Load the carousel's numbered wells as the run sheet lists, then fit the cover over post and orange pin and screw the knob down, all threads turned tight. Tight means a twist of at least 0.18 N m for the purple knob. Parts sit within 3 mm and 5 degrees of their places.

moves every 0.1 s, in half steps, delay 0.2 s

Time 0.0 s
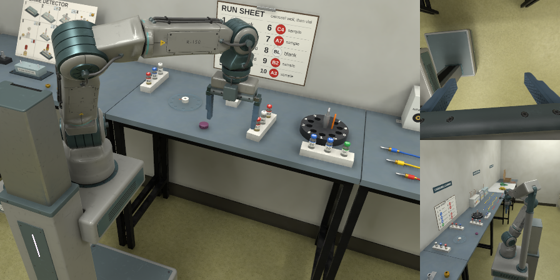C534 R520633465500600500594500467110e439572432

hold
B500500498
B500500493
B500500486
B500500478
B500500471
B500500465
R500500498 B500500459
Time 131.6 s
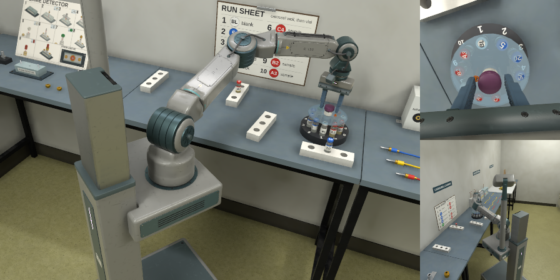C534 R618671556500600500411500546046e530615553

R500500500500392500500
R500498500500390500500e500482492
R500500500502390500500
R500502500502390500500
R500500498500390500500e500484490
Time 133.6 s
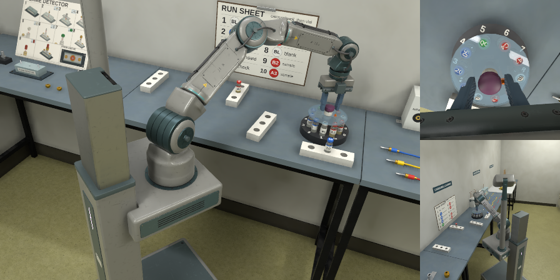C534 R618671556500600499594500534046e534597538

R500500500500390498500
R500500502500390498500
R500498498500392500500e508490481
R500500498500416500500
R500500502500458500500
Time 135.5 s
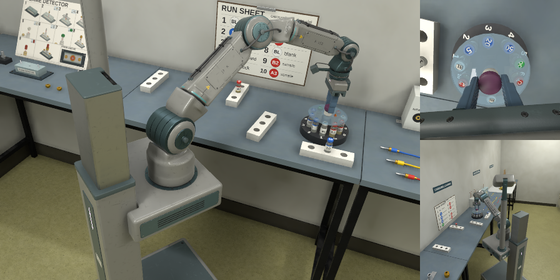C534 R619671555500600499510501600035e536593531

R500500502500612500500
R500500502500614500500
R500500502500614500500e491514525
R500500502500614500500
R500500502500614500500
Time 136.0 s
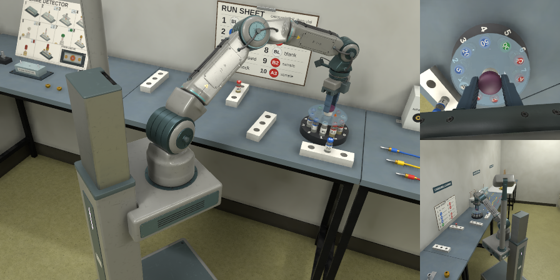C534 R618671555500600499583500555035e534596537

R500500502500614500500e493518523
R500500502500614500500
R500500502500612500500
R500500502500612500500e496520520
R500500502500614500500
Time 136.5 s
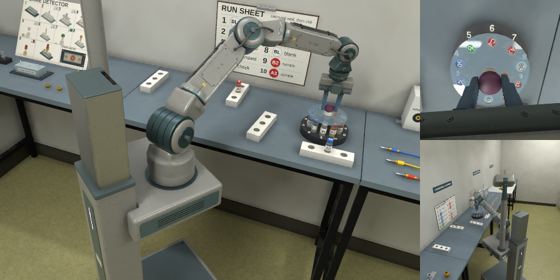C534 R618671555500600500590500456035e532600542

R500500502500614500500
R500500502500614502500e498524520
R500500502500614502500
R500500502500614500500
R500500502498614500500
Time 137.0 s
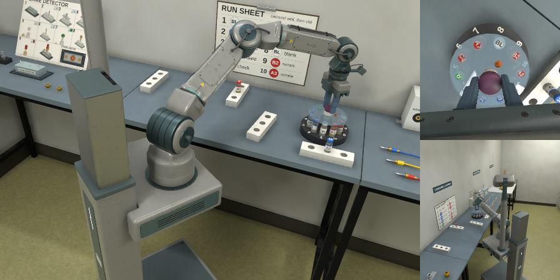C534 R618671555500600500507500400035e531606547

R500500500498614500500e499524516
R500500500498614500500
R500500500498614502500
R500502500500614502500e502522513
R500502500500606502500
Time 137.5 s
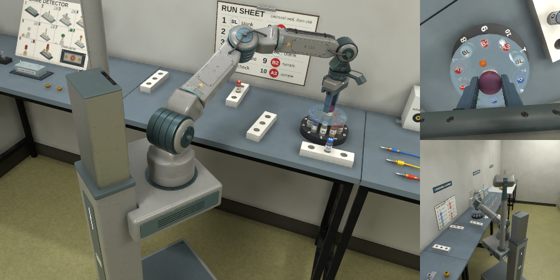C534 R618671556501600500418500443035e530610551

R500502500500592502500
R500502500500578502500
R498502498500568500500e500516508
R498502500498558500500
R498502500498550500500
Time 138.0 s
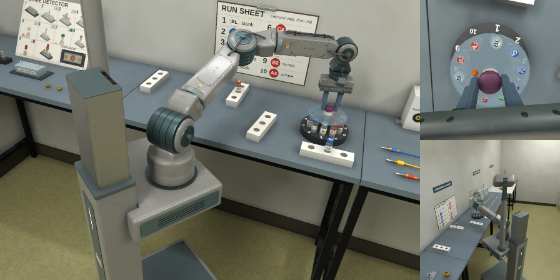C534 R619671556500600500403500522035e530614553

R498502498500536502500
R496502497500520502500
hold
hold
R498502498500504500540
